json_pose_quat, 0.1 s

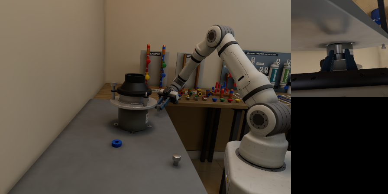R 518 -202 874, 28 82 -50, -95 33 0, 24. Camera 268 748 1175, 32 -91 -25, -94 -34 6
{"arm": {"position": [0.518, -0.202, 0.874], "rotation": [0.408, -0.502, 0.705, 0.292], "gripper": 0.024}}

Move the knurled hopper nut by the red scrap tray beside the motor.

{"arm": {"position": [0.511, -0.200, 0.859], "rotation": [0.405, -0.504, 0.705, 0.292], "gripper": 0.000}}
